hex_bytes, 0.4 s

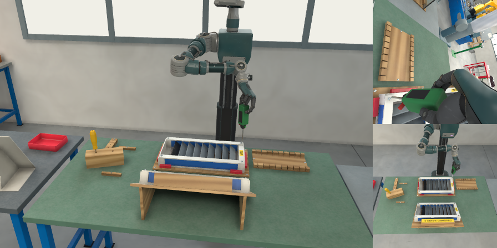R 306 662 1555, -31 92 -23, 68 5 -73, 35, tips 26 24 124, 22 75 126, 6 72 125, -10 42 56, -21 38 54. Base. Camera 926, 0 43 90, 100 0 0

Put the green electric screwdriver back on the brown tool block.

66F7366E38147F3834CB2800800800800800800800800800800800800800800800800801803
